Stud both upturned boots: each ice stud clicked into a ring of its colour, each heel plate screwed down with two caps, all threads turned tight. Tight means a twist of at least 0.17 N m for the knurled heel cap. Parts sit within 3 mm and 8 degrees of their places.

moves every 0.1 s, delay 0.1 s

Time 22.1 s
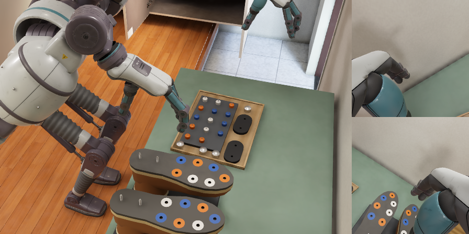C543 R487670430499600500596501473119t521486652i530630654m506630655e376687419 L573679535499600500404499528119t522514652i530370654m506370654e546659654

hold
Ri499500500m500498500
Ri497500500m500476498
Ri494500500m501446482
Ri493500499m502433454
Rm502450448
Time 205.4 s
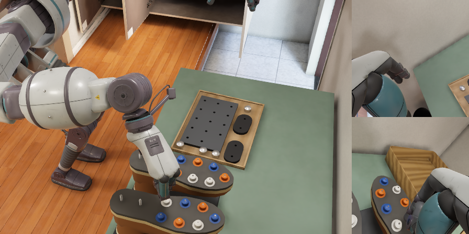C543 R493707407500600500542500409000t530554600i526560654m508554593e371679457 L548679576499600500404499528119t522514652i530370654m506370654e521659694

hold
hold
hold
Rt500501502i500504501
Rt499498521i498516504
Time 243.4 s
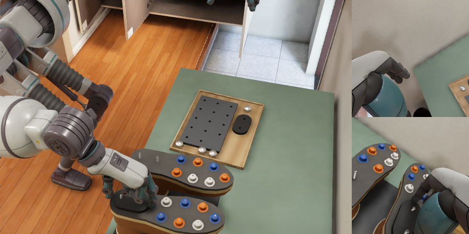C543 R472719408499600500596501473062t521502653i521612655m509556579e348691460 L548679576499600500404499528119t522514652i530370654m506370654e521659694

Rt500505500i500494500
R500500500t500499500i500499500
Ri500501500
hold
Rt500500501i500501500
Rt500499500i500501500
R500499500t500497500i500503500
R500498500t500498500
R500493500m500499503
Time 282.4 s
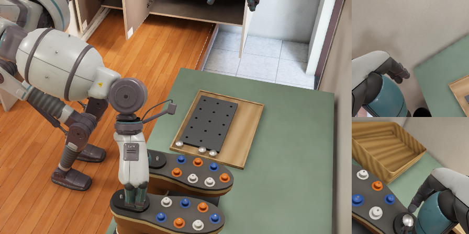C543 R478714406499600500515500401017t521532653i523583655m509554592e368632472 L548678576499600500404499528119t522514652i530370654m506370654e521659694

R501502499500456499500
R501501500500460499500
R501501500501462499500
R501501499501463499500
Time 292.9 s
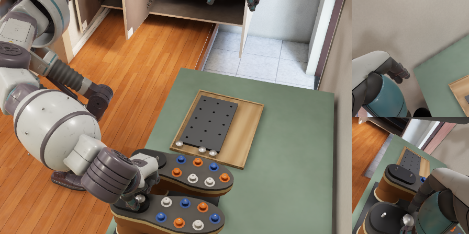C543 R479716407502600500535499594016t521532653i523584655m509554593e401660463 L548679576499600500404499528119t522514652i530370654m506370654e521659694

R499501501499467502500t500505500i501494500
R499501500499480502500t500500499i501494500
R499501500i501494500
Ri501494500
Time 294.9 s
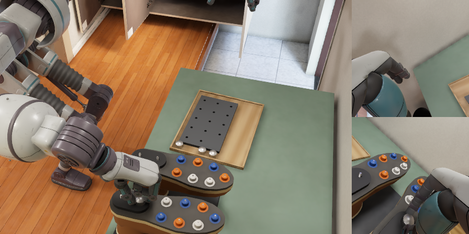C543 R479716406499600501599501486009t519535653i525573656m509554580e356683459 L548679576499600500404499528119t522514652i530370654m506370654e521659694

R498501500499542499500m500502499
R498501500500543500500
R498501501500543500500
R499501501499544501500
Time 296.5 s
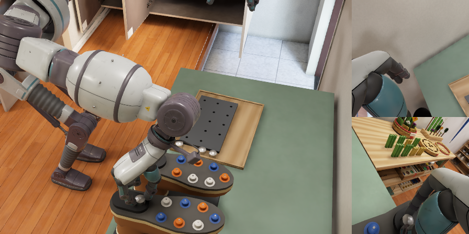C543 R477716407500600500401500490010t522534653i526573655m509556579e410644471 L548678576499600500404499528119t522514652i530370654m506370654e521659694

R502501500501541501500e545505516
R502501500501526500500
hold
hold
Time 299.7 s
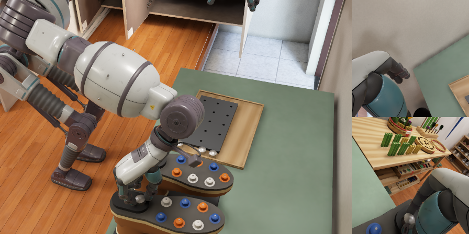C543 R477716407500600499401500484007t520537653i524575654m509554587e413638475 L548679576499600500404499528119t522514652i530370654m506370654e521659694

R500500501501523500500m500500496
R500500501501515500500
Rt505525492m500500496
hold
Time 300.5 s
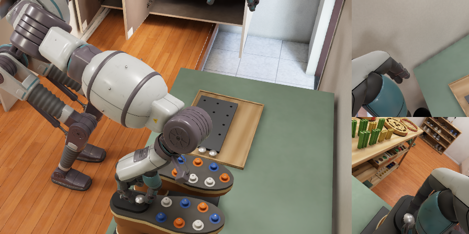C543 R478716407500600499402500521008t520537653i524575654m509555579e421644475 L548679576499600500404499528119t522514652i530370654m506370654e521659694

R500500501501525500500e522513503
R500500501501523500500e527506510
R500500502501522500500t506526492i504478492m500501499e531502515
R501500501500515500500e523503511
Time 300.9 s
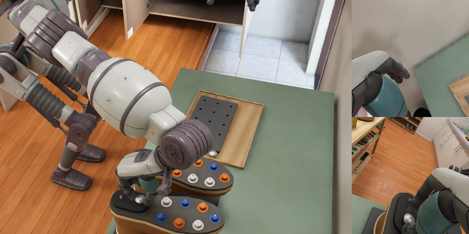C543 R478716407500600500415500553008t520536653i525574654m509555579e431647478 L548679576499600500404499528119t522514652i530370654m506370654e521659694

R501500500500507500500
hold
hold
Rt505523493i502479492
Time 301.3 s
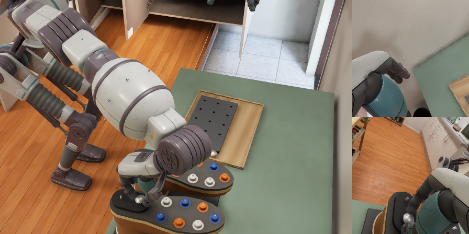C543 R478716407500600500419500558008t521537653i526575655m509556578e434649479 L548679576499600500404499528119t522514652i530370654m506370654e521659694

Rt502511497i500491497
Rt500499500i500501500
hold
R500500501
Rt501500500i500501500
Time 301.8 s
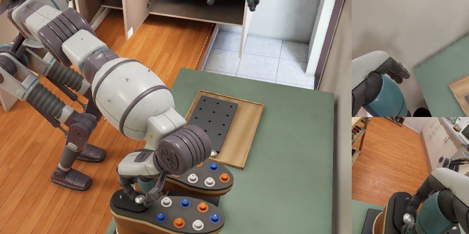C543 R478716407500600500419500558011t520535653i526576655m509556578e434648479 L548679576499600500404499528119t522514652i530370654m506370654e521659694

Rt500499500i500502500
Rt500496500i499507500m500499502
Rt500495500i497508500m500499507
Rt500497500i497508500
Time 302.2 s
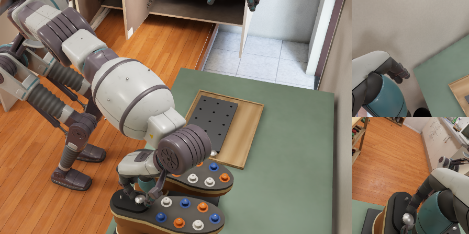C543 R478716407500600500419500558015t521532653i526580655m509555579e434648479 L548679576499600500404499528119t522514652i530370654m506370654e521659694

Rt501500500i497505500m500500507
Rt501502500i498503500m500500507
R500499500i498501500m500500503
R500499499m500500503e504499503
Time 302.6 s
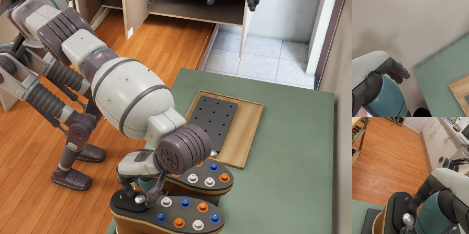C543 R478716407500600500419500558019t521532653i522587655m509554589e434648479 L548679576499600500404499528119t522514652i530370654m506370654e521659694

R500499499i500498500m500500503
R500499500500491500500i500497500e497492502
R499500500500479500500
R499499500499468500500i500498500m500500501
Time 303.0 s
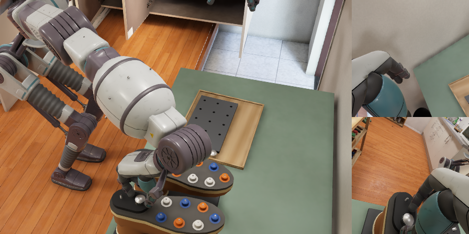C543 R478716407500600500414500551017t521532653i522585655m509554592e433644480 L548679576499600500404499528119t522514652i530370654m506370654e521659694

R499498500499460500500
R499499499499455500500e469466501
R499500499499454500500e458472494
R500500499499459500500e455481491
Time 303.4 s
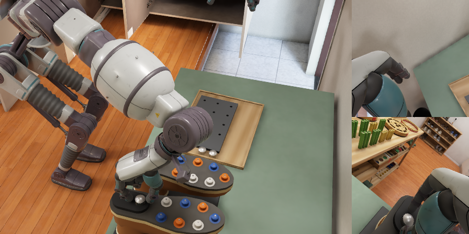C543 R477716407500600501400500494017t521532653i523584655m509554592e421631482 L548679576499600500404499528119t522514652i530370654m506370654e521659694

R501500499499466500500
R501500500499478500500
hold
R501500500500498499500
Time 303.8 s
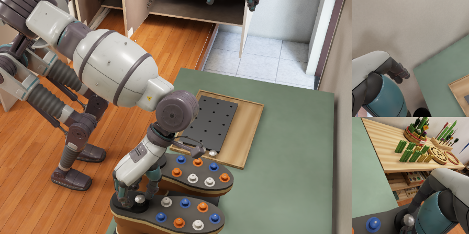C543 R477715407499600500411499454017t521532653i523584655m509554592e411627480 L548678576499600500404499528119t522514652i530370654m506370654e521659694

hold
Rt500501500i500499500
R499500500t500504500i501495500
R498501500t500505500i501494500
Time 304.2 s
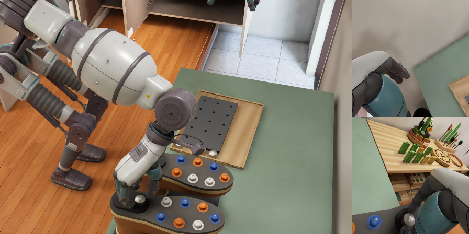C543 R478716406500600500411500454016t521533653i523584655m509554592e410627480 L548679576499600500404499528119t522514652i530370654m506370654e521659694

Rt500505500i501494500
R499502500t500500499i501494500
Ri501495500
Rt500509498i501493498
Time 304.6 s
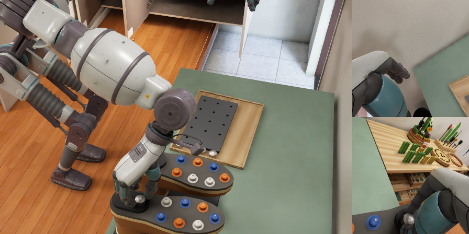C543 R477716407500600500411500454011t522535653i524577655m509554592e410627480 L548679576499600500404499528119t522514652i530370654m506370654e521659694

Rt501521495i502484494m500500496
Rt503531490i504475489
R500500500500507500500t503531489i504474489m500500496
R500500500500516500500m500500496
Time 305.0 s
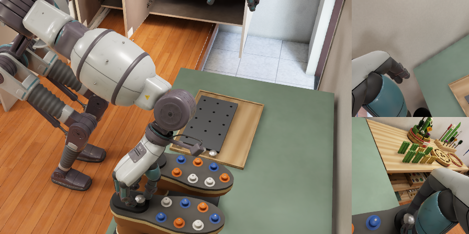C543 R477716407500600500411500455008t521537653i524575654m509554589e411627480 L548679576499600500404499528119t522514652i530370654m506370654e521659694

R500500500500521500500t504530490m500500496
R500500501500522501500t506529490m500500496
R499500501500515501500m500500496
R499500501500507500500
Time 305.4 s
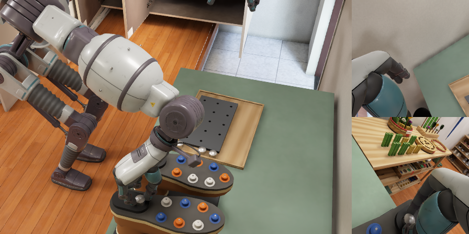C543 R477716407500600500402500482007t519537653i524575654m509555584e418632480 L548679576499600500404499528119t522514652i530370654m506370654e521659694

Rm500500496
hold
hold
R499500501500505500500t507529490m500501498
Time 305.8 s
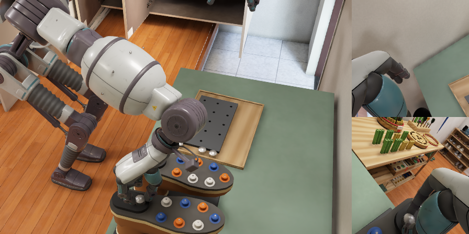C543 R477716407500600500401500485007t519537653i524575654m509555580e418632480 L548679576499600500404499528119t522514652i530370654m506370654e521659694

R499500501500513500500
R499500501501517501500
R500500501501518501500
R500500500500514500500
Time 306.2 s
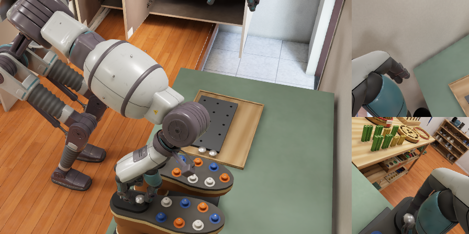C543 R477716407500600500400500504008t520537653i524575654m509556579e423637479 L548679576499600500404499528119t522514652i530370654m506370654e521659694

hold
hold
hold
R499500501501510500500
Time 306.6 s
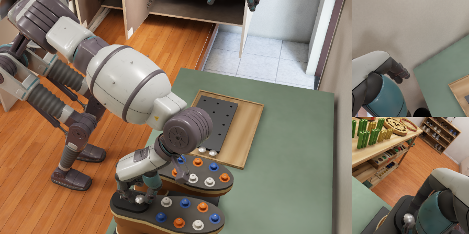C543 R477716407500600500401500513008t520537653i524575654m509556579e424638479 L548679576499600500404499528119t522514652i530370654m506370654e521659694

R499500501501520500500
R500500500500524500500
R500500500500523500500
R499500501501515500500t508530490
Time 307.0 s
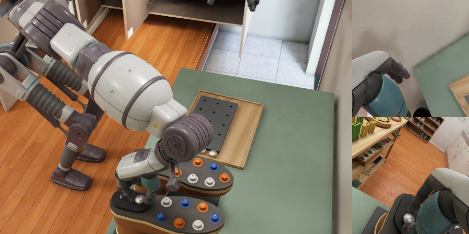C543 R478716407500600499408500539008t520537653i524575654m509556579e428645477 L548679576499600500404499528119t522514652i530370654m506370654e521659694

hold
hold
hold
Rt503516496i502487496
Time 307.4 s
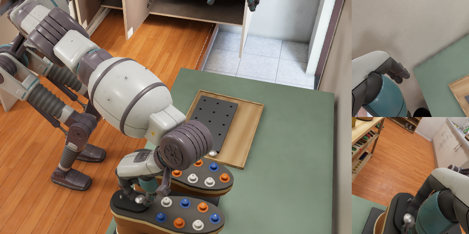C543 R478716407500600500412500547008t521537653i524574654m509556579e429647477 L548679576499600500404499528119t522514652i530370654m506370654e521659694

Rt499500500i500500501
Rt499500500i500501500
R500500500t499500500
Rt499500499i500501499
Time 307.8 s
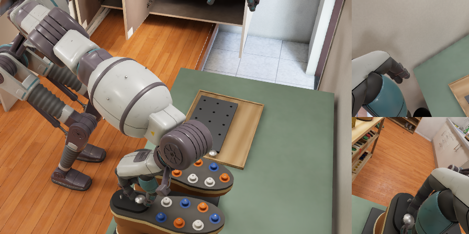C543 R477716407500600500412500547012t521534654i524576655m509556579e429647477 L548679576499600500404499528119t522514652i530370654m506370654e521659694

R500500500
Rt499497499i499505500m500500501
Rt500497500i499507500m500500502
Rm500498509
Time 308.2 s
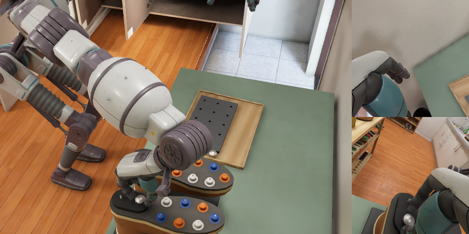C543 R477716407500600500412500547016t520532653i523581654m509556579e429647477 L548679576499600500404499528119t522514652i530370654m506370654e521659694

Rt501500500m500499511
Rt501501500m500499509
R500499500m500500503
Ri500500501m499500503
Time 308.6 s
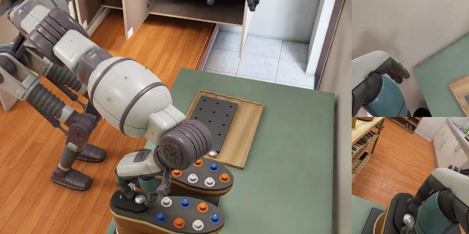C543 R477716407500600500412500547017t521532653i523584654m509554590e429647477 L548679576499600500404499528119t522514652i530370654m506370654e521659694

R500499500
R500499499499493500500
R500500499499479500500
R500499500500464500500m500501501
